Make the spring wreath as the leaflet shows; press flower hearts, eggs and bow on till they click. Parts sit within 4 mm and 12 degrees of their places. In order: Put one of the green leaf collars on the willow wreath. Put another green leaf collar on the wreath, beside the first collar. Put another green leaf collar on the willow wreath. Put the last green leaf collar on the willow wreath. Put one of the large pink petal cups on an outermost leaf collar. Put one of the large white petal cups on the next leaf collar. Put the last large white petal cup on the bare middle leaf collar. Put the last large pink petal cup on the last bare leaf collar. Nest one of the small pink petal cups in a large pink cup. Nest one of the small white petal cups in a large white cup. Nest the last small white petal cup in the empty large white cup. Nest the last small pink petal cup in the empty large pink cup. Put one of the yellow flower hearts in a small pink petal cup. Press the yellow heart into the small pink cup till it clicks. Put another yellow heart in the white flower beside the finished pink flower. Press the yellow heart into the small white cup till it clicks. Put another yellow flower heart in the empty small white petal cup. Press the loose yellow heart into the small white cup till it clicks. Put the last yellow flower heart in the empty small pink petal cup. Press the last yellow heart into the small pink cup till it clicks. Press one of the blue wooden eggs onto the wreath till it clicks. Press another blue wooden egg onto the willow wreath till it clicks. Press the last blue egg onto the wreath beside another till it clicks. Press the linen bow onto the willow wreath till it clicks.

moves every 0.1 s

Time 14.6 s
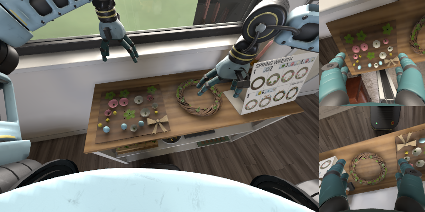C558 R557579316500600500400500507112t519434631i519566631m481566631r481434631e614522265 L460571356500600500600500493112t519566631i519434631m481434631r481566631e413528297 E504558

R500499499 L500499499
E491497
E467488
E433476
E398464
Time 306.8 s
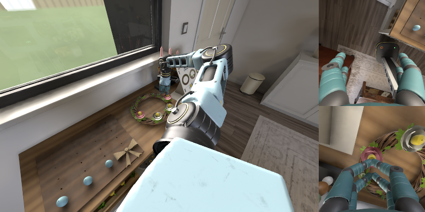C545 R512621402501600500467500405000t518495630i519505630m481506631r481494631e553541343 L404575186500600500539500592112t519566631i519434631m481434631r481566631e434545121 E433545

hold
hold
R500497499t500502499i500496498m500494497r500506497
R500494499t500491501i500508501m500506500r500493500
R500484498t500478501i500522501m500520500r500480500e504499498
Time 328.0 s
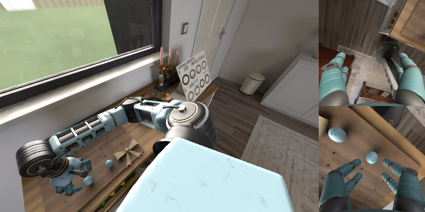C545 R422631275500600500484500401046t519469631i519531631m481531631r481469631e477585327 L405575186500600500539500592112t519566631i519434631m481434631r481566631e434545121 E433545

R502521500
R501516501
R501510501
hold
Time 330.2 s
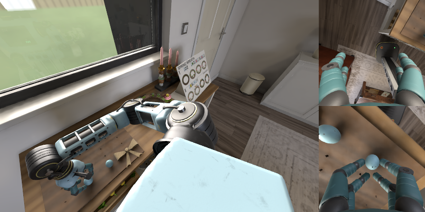C545 R422637275500600500484500401030t519478631i519524631m481509631r481488631e479587327 L405575186500600500539500592112t519566631i519434631m481434631r481566631e434545121 E433545

Rr500505500
Rr500505500
Rt500501500r500503500
Rt500507498i500490497m500490495r500508496
Rt500512496i500481494m500482490r500516491
R501498500t500516494i500476490m500477486r500521487
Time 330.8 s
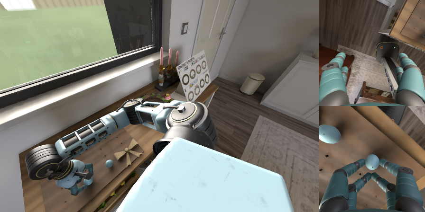C545 R422637275500600500484500401026t519480631i519522631m481504631r481493631e479587327 L405575186500600500539500592112t519566631i519434631m481434631r481566631e434545121 E433545

R501493500i500477491
R501485500i500477491
R501474500
R501465501
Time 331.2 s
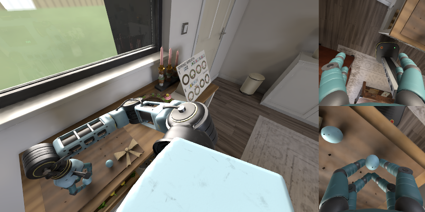C545 R422633275500600500484500401024t519481630i519521631m481504631r481494630e478586327 L405575186500600500539500592112t519566631i519434631m481434631r481566631e434545121 E433545

R501464501t500512496i500480493m500481489r500517491
R501469500t500507498i500487495m500479488r500521489
R501480500t500505499i500493498m500478487r500523488
R501489500t500496504i500507506m500500501r500502501
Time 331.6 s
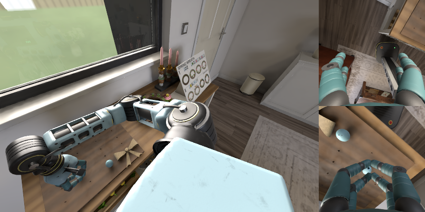C545 R422623275500600500484500401000t519492627i519504626m481504631r481494631e476582327 L405575186500600500539500592112t519566631i519434631m481434631r481566631e434545121 E433545

Rt500497504i500506505
Rt500498503i500504504m500499500
Rt500502501i500499502m500498499r500503499
Rt500504500
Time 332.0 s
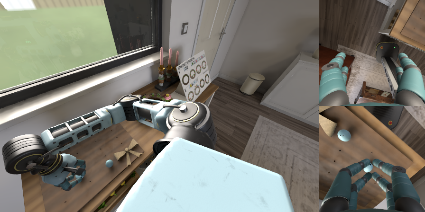C545 R422622275500600500484500401003t519490631i519509631m481506632r481493632e476582327 L405575186500600500539500592112t519566631i519434631m481434631r481566631e434545121 E433545

Rt500498500i500503501m500505499r500496499
Rt500485500i500516500m500518499r500483499
Rt500477500i500523500m500524499r500476499
hold
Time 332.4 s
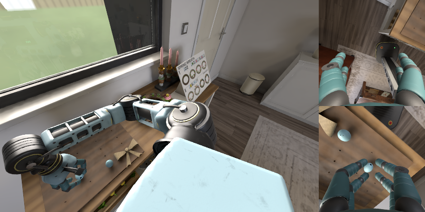C545 R422622275500600500484500401024t519479631i519520631m481519632r481481632e476582327 L405575186500600500539500592112t519566631i519434631m481434631r481566631e434545121 E433545

Rt500490500
hold
hold
hold
R501500501500492500500
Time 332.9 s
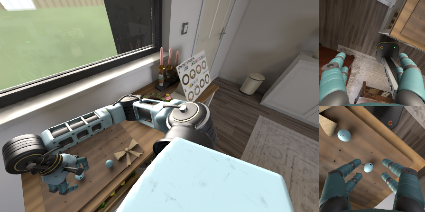C545 R422622275500600500484500401046t519469631i519531631m481531631r481469631e476582327 L405575186500600500539500592112t519566631i519434631m481434631r481566631e434545121 E433545

R500500501500484500500
R499500502500477500500
R499499502500474501500
R499500502500474501500
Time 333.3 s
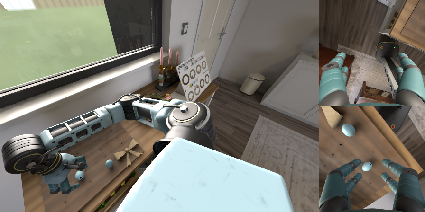C545 R422622275500600500504500400046t519469631i519531631m481531631r481469631e476581328 L405575186500600500539500592112t519566631i519434631m481434631r481566631e434545121 E433545

R499500502500474500500
R499500501500474500500
R499499501500473500500
R499500501500473500500
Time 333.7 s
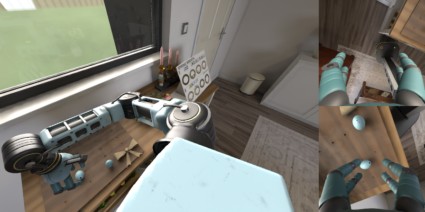C545 R421622275500600500532500405046t519469631i519531631m481531631r481469631e475579328 L405575186500600500539500592112t519566631i519434631m481434631r481566631e434545121 E433545

R499500502500474500500
R499501502500474500500
R499500502500474501500
R499501501500474501500
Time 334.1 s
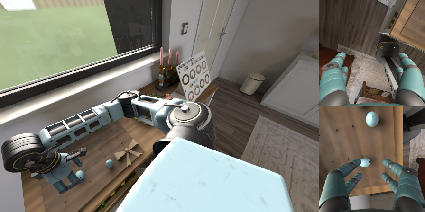C545 R420623276500600500558500419046t519469631i519531631m481531631r481469631e475578329 L405575186500600500539500592112t519566631i519434631m481434631r481566631e434545121 E433545

R500501501500473500500
R500501501500474500500
R500501502500474500500
R499501502500474500500
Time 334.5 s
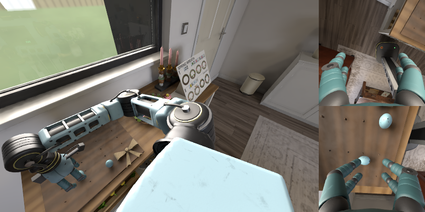C545 R420623276500600500579500439046t519469631i519531631m481531631r481469631e475577329 L405575186500600500539500592112t519566631i519434631m481434631r481566631e434545121 E433545

R499501502500474500500
R499501501500473500500
R499501501500473501500
R500501501500473501500
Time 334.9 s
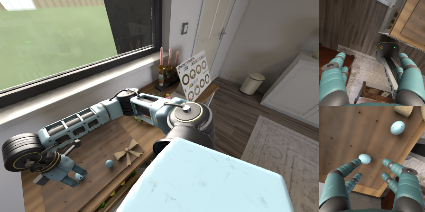C545 R419624276500600500593500464046t519469631i519531631m481531631r481469631e474575329 L405575186500600500539500592112t519566631i519434631m481434631r481566631e434545121 E433545

R500501502500474501500
R500501502500474500500
R499501502500474500500
R499500501500474500500
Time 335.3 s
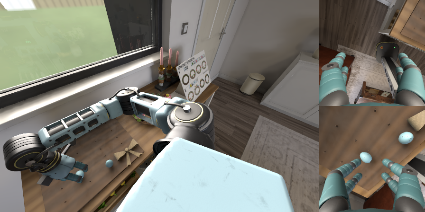C545 R419624277500600500600500493046t519469631i519531631m481531631r481469631e474574329 L405575186500600500539500592112t519566631i519434631m481434631r481566631e434545121 E433545

R498500501500474500500
R499500501500474500500
R499500502500474500500
R499500502500474501500
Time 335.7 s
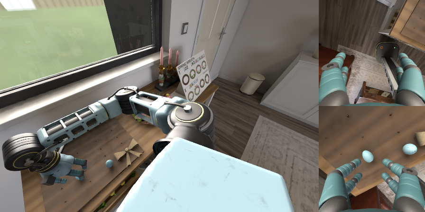C545 R418624277500600500598500521046t519469631i519531631m481531631r481469631e473573329 L405575186500600500539500592112t519566631i519434631m481434631r481566631e434545121 E433545

R499500502500474501500
R499499502500473501500
R499499502500473500500
R499499502500474500500
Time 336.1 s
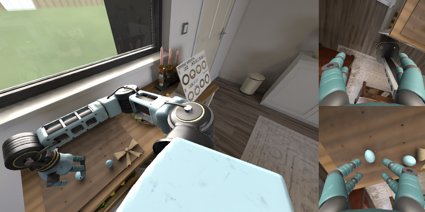C545 R417624277500600500587500549046t519469631i519531631m481531631r481469631e473572330 L405575186500600500539500592112t519566631i519434631m481434631r481566631e434545121 E433545

R499500502500474500500
R498500502500475500500
R498500502500477500500
R499499501500484500500
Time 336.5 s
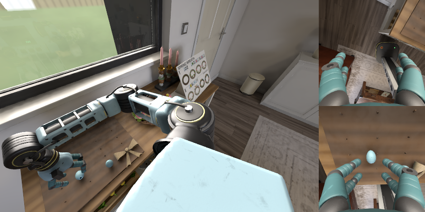C545 R416624278500600500571500571046t519469631i519531631m481531631r481469631e473571330 L405575186500600500539500592112t519566631i519434631m481434631r481566631e434545121 E433545

hold
hold
hold
hold
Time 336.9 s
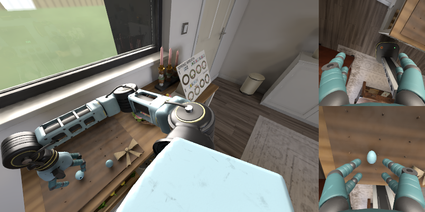C545 R416624278500600500565500576046t519469631i519531631m481531631r481469631e473571329 L405575186500600500539500592112t519566631i519434631m481434631r481566631e434545121 E433545

R496508505497500497500
R491516510494500494500
R487523513492500491500
R486526514491500491500
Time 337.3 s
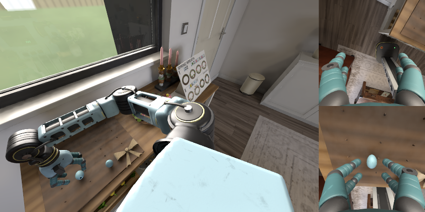C545 R413629280507600494565500576046t519469631i519531631m481531631r481469631e472572328 L405575186500600500539500592112t519566631i519434631m481434631r481566631e434545121 E433545

R490527511494500493500
R495527506
R499522503499500499500
R501516501
